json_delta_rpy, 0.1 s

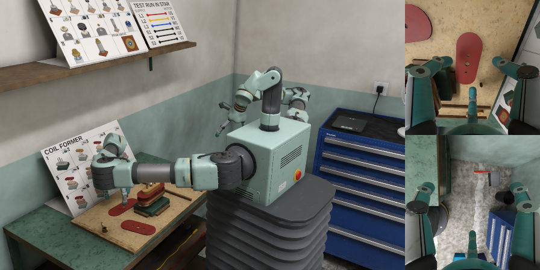R 430 -356 205, 39 -14 -91, -28 -96 2, 142, tips 0 -82 147, 71 41 147, -71 41 147. L 546 252 66, 0 0 -100, 74 67 -1, 83, tips 0 49 146, 43 -25 147, -43 -24 146. Camera -520 998 878, 59 -71 -39, -76 -65 1

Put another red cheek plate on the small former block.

{"left": {"position": {"x": 0.4, "y": 0.6, "z": -1.8}, "rotation": {"roll": 0.0, "pitch": 0.0, "yaw": 3.5}, "grip": 0.59}}
